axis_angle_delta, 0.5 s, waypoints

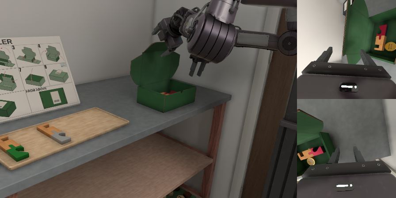R 443 -235 115, 24 0 -97, -25 -97 -7, 44. L 470 37 272, 77 -33 -54, -57 -1 -82, 90. Base. Camera -252 943 422, 61 -73 -32, -75 -66 8

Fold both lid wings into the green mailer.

right position: 0.7 -3.1 0.8; rotation: -0.33 -0.59 0.74 19.7; gripper: 9.0
left position: -5.4 6.9 -1.0; rotation: -0.62 0.35 0.70 31.6; gripper: 9.0
base: 0.0 0.0 0.0
